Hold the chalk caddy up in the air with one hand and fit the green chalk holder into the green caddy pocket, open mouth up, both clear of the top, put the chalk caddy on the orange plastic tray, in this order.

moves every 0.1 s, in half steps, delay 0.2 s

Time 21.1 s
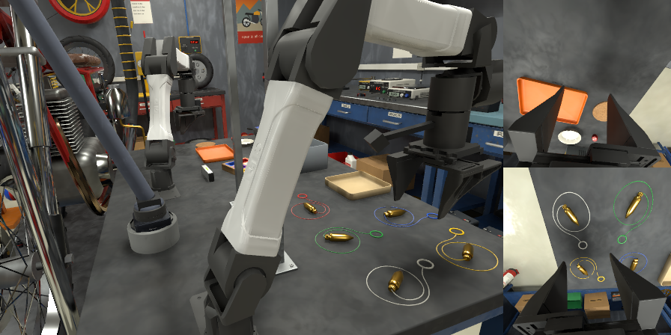C519 R565559363496600498460500592075 L424561554499600502459498591075

hold
L507500492
L519502483501498498500
L538504464503496495500
L559508446505496491500
L575510430507494488500
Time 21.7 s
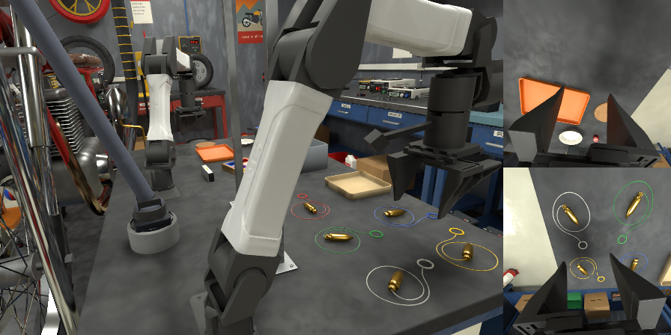C519 R564559363496600498460500592075 L427562551500600502458499591075

L581514419508492486500
L584514414508492486500
L582514413508492486500
L584512414508492486500
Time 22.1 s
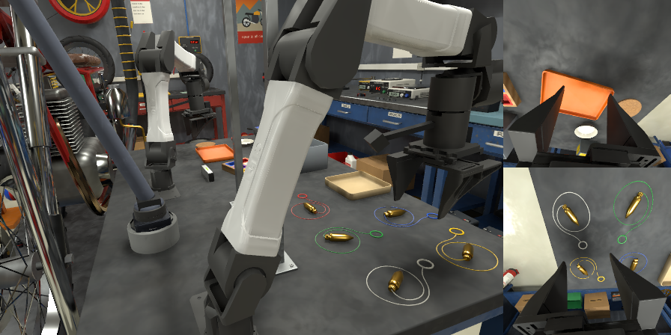C519 R565559363496600498460500592075 L442564537509599506454498589075

L587512413508492486500
L587512413508494486500
L583512411508494486500
L576512412505492487500
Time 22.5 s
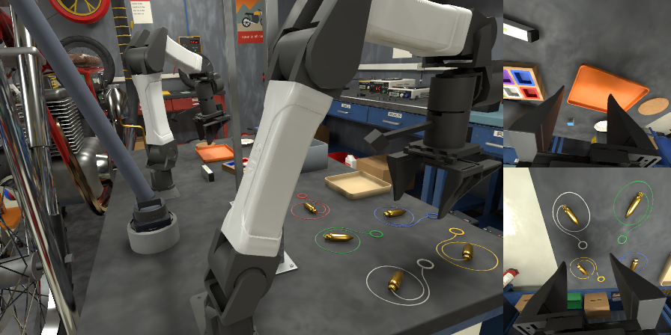C519 R564559363496600498460500592075 L458566521517598512450498587075

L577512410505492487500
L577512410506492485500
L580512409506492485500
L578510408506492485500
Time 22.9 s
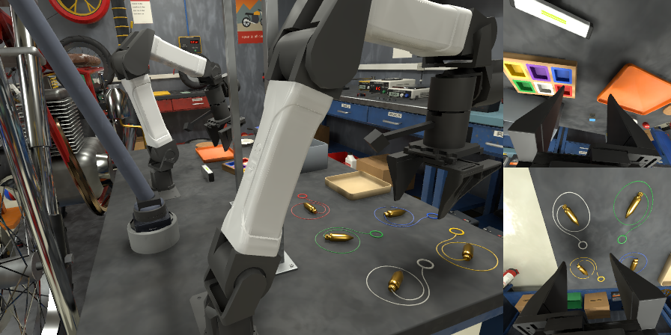C519 R564559363496600498460500592075 L474569504526595517446500584075

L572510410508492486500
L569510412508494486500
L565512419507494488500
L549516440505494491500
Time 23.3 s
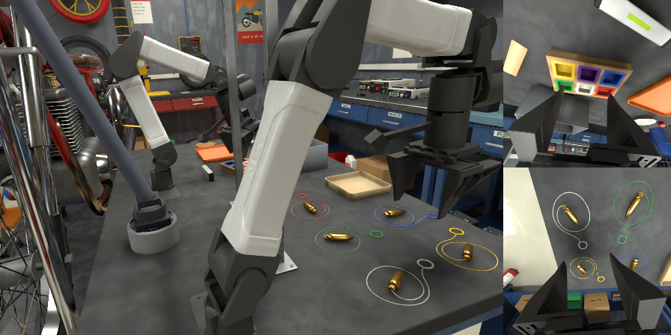C519 R565559363496600498460500592075 L489570487534591522442502582075

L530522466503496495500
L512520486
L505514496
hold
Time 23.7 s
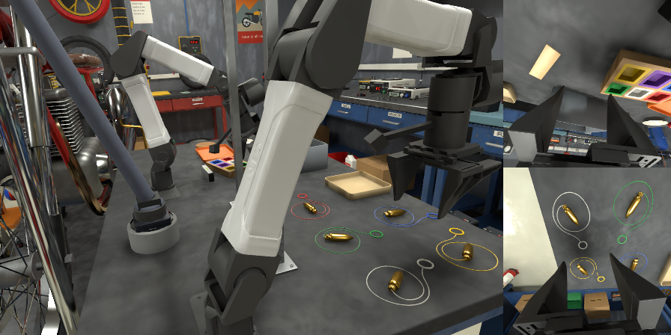C519 R565559363496600498460500592075 L496573479538589525440503580075

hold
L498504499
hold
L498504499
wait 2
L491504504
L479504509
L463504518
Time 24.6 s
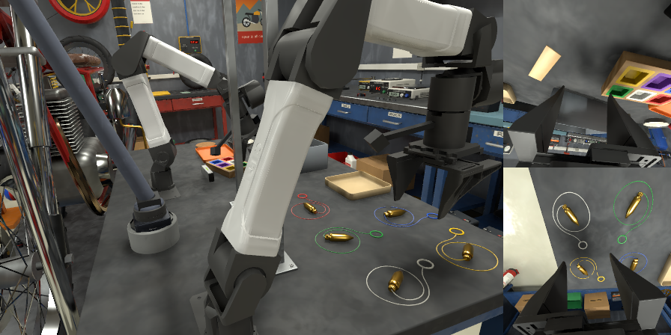C519 R564559363496600498460500592075 L496574479538589525440503580075

L450504529
L442504534502500501500
L444502531501500503500
L455502523
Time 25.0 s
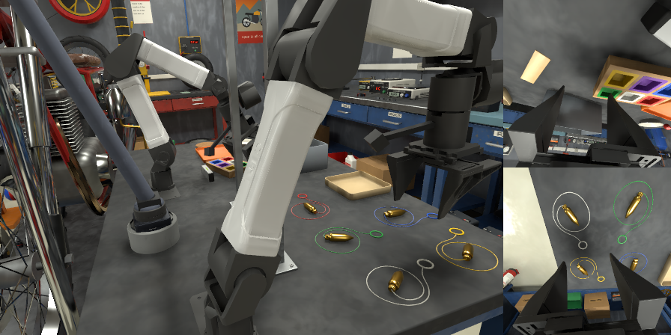C519 R565559363496600498460500592075 L488575483538589526440502580075

L468502517
L481502510
L488502505
hold
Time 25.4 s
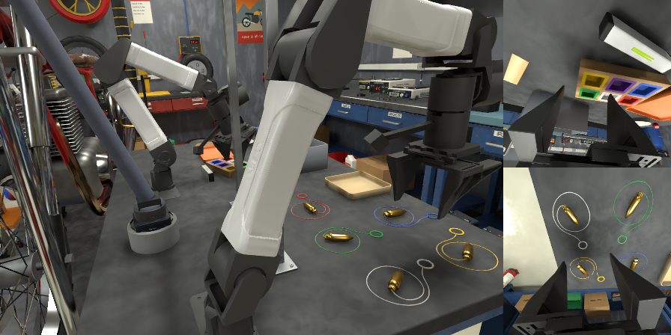C519 R564559363496600498460500592075 L481575487537589526440502580075

hold
L496502500
hold
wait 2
L496508500
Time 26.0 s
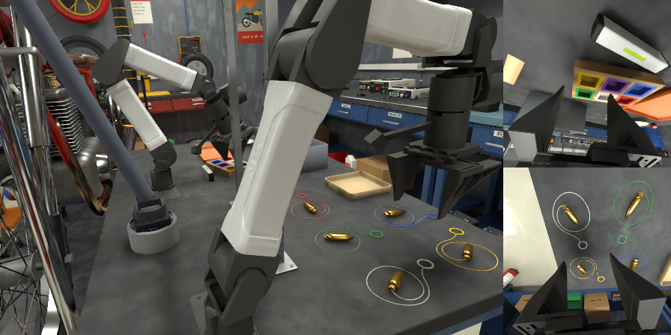C519 R564559363496600498460500592075 L481575488537589526440501580075

L495514502
L495520504499500502500
L497526505
L496530503497500501500
L495530502
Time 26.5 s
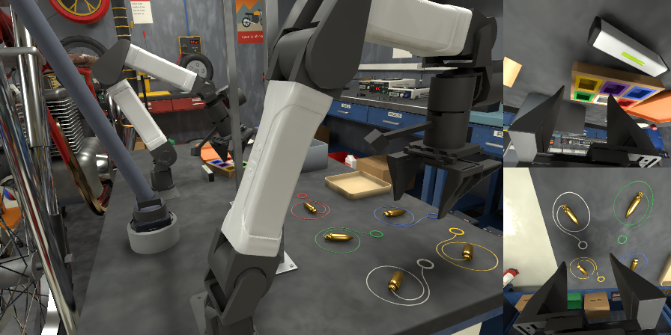C519 R564559363496600498460500592075 L480577489536589526440501580075

L497522501
L500516500
L501510498
L498510499499500502460
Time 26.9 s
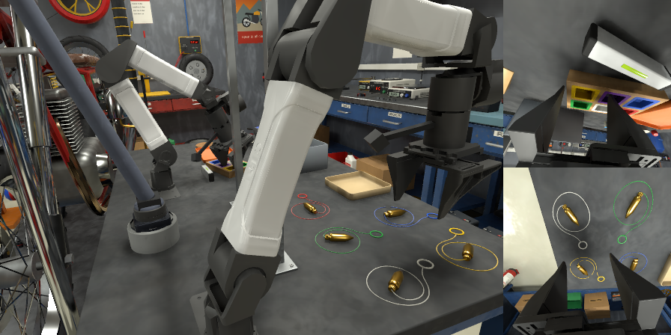C519 R564559363496600498460500592075 L479581489536590525440502580075

L496510498499500502460
L497510496499502502460
L497510496496502503490
L496510495496500503490
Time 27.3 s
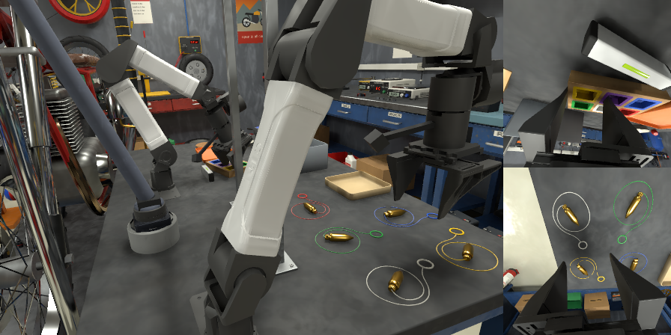C519 R564559363496600498460500592075 L480581489537589526440501580060

L496510495499502502490
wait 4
R499500511506502501500 L498496499500500500500
R496500523516502504497 L504480502501500498500
R493500542527506508500 L510462503504502497500
R489500558539508512500 L525442505507508492500
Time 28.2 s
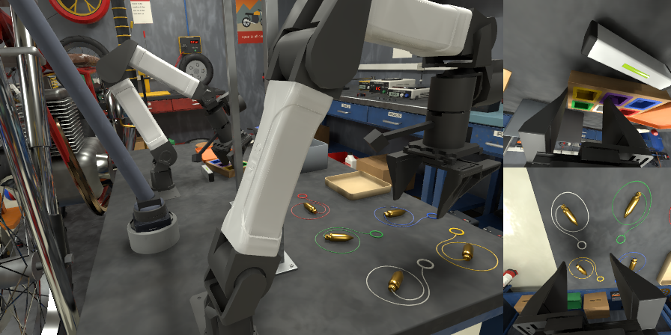C519 R564559365495600503461495592072 L479581489535590526439501580060

R488500571547510514500 L549422495510520490500
R490502577552510517495 L564410478513536493500
R491500579554510518500 L569406462512548495500
R491500579554510518500 L564410455514554496500
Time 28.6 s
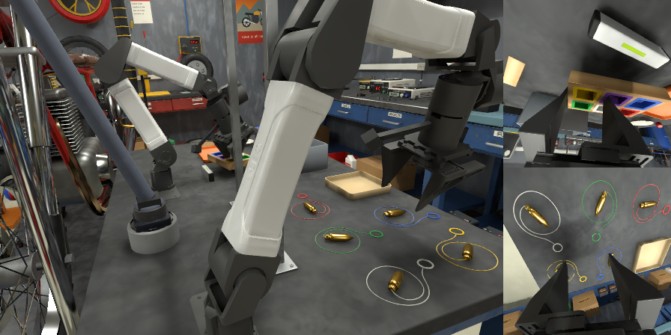C519 R562558377487594531467466588067 L484570486539589524450499586060

R491498579554510518500 L558420452512556495500
R493496579554510518500 L557430449511558497500
R496494578555510521500 L560442449509556496500
R499494577555510521500 L566454447507556495500
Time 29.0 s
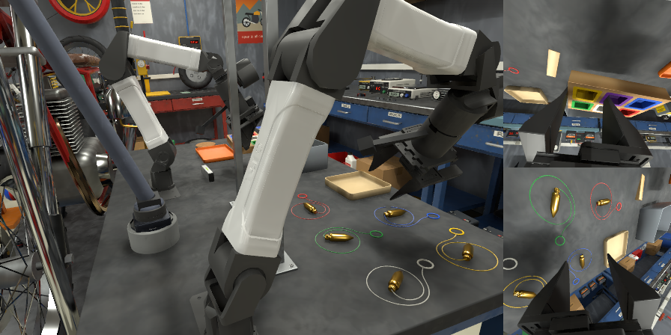C519 R560557393480575563477434571067 L494557477545588513483494598060

R499492577552508522500 L569468449504556493500
R499490577552506522500 L573476451503556495500
R500488575554502523500 L574480452501556494500
R504486571554498523500 L579480448501558494500
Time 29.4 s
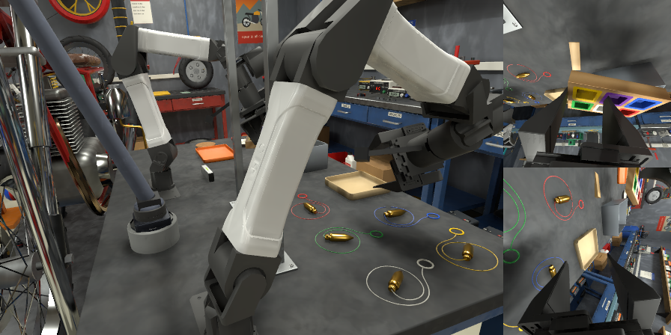C519 R560555407476545586491411545067 L505552467546589497520493598060

R510484560549494522500 L577484447501556494500
R511484550543490521500 L574486445498556495500
R508486536532488517500 L571490445498558495500
R499490522519488511500 L571492445498558495500
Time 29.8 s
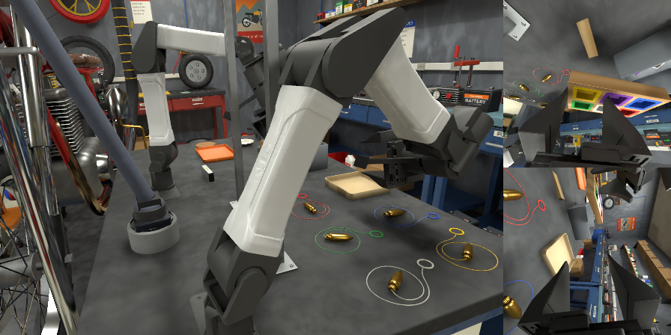C519 R563552420471511595504401513067 L517552457541589480554494584060

R496494511508490507500 L570496447497558494500
R495500504503494504500 L570498447496556495500
L565502452496552495500
R499504502502498501500 L562502454497548494500
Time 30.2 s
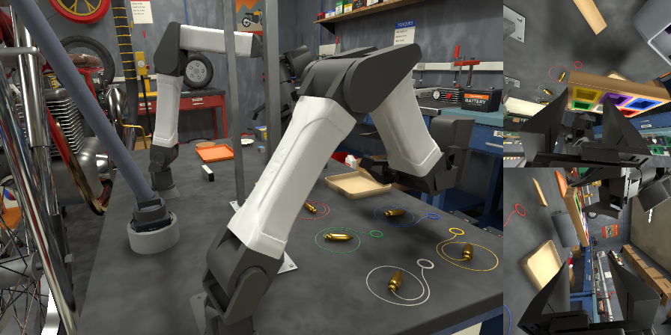C519 R563550422465501594508400504067 L528553447529589465581497559060

L545500463497538494500
L533496473497526494500
L521492482497514494500
hold
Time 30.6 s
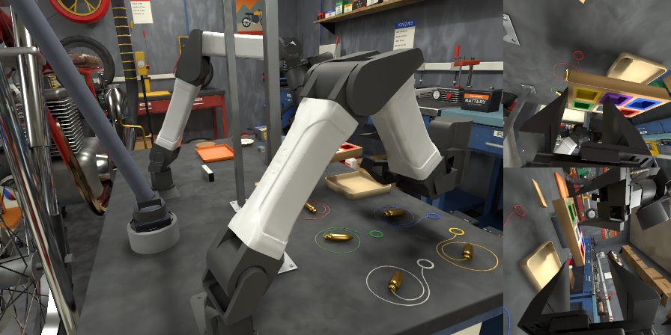C519 R563550423465500594508400504067 L535556441519589458593499538060

hold
hold
R496508507
R495516513
R492524523499496502500
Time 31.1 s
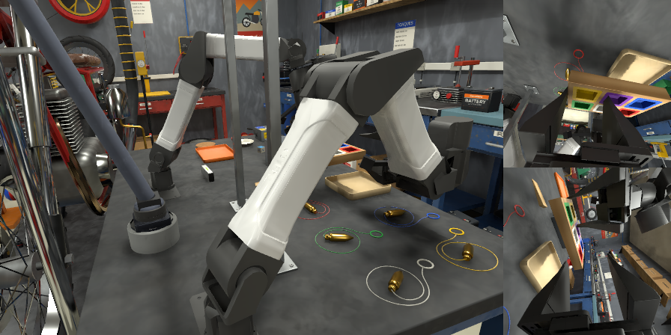C519 R563550423465500594508400504067 L535556440518589457593499536060

R492530532
R490530540500496500500
R489528542502496501500
R486520542
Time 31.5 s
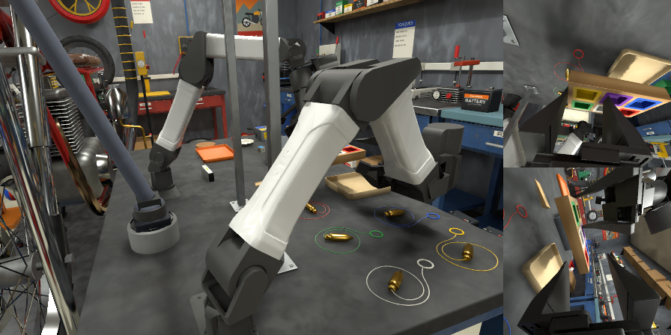C519 R561555428463501593509400504067 L535556440518589457593499536060

R486512542
R486506538
R490504531
R495504522
